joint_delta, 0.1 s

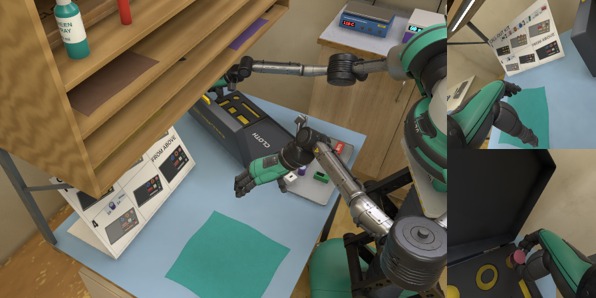R joints 51 32 -26 43 35 -41 7, 684 -440 868, 14 -2 -99, 97 -22 14, 21, tips 15 29 124, 24 66 125, 5 63 124, -10 43 56, -22 42 51. L joints 98 46 -100 117 54 -73 79, 489 99 1021, 0 0 -100, -100 0 0, 96, tips 15 12 123, 21 -106 124, 4 -106 125, -13 -107 122, -28 -104 102. Torso joints 321. Base. Camera 536 775 1846, 6 -70 -71, -100 -8 0

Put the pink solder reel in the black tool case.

R514491499473509498484485t503524492i498487496m500494498r500500500l500500500 B500500500
